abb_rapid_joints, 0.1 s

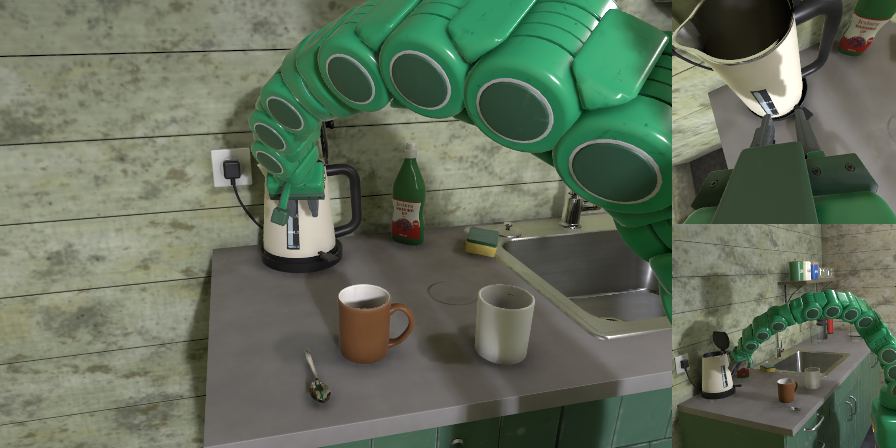R joints 7 11 -19 18 -5 14 59, 827 47 155, 56 -39 -73, -55 -83 1, 32. Camera 0 446 466, 81 -46 -35, -50 -87 -2
MoveAbsJ [7.3,10.6,-19.2,18.3,-4.6,14.2,59.0], vmax, fine, tool0;
g_MoveTo 31.5;

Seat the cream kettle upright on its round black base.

MoveAbsJ [11.2,12.3,-23.8,15.7,-4.6,17.0,70.5], vmax, fine, tool0;
